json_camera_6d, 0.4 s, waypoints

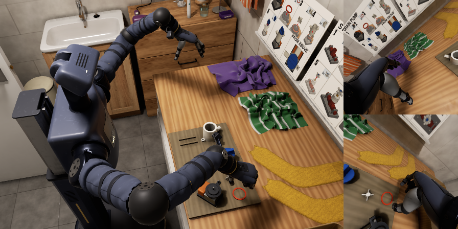R 258 244 1053, 8 69 72, 100 -10 -2, 39, tips 15 10 124, 15 84 125, 6 43 74, -10 40 66, -22 39 60. L 77 -261 1297, 6 69 72, -99 14 -5, 96, tips 15 12 123, 21 -106 124, 4 -106 125, -13 -107 122, -28 -104 102. Camera 1050, -6 -69 -72
{"right": {"position": [0.258, 0.244, 1.053], "rotation": [-0.052, -0.722, 0.690, 0.995, -0.095, -0.024], "gripper": 0.039, "thumb": [0.015, 0.010, 0.124], "index": [0.015, 0.084, 0.125], "middle": [0.006, 0.043, 0.074], "ring": [-0.010, 0.040, 0.066], "little": [-0.022, 0.039, 0.060]}, "left": {"position": [0.077, -0.261, 1.297], "rotation": [0.140, 0.710, -0.690, -0.988, 0.144, -0.053], "gripper": 0.096, "thumb": [0.015, 0.012, 0.123], "index": [0.021, -0.106, 0.124], "middle": [0.004, -0.106, 0.125], "ring": [-0.013, -0.107, 0.122], "little": [-0.028, -0.104, 0.102]}}

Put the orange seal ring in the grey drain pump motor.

{"right": {"position": [0.263, 0.300, 1.111], "rotation": [-0.052, -0.716, 0.696, 0.995, -0.099, -0.027], "gripper": 0.039, "thumb": [0.015, 0.009, 0.124], "index": [0.015, 0.083, 0.125], "middle": [0.006, 0.043, 0.074], "ring": [-0.010, 0.040, 0.066], "little": [-0.021, 0.039, 0.060]}, "left": {"position": [0.078, -0.261, 1.297], "rotation": [0.141, 0.710, -0.690, -0.988, 0.144, -0.053], "gripper": 0.096, "thumb": [0.015, 0.012, 0.123], "index": [0.021, -0.106, 0.124], "middle": [0.004, -0.106, 0.125], "ring": [-0.013, -0.107, 0.122], "little": [-0.028, -0.104, 0.102]}}
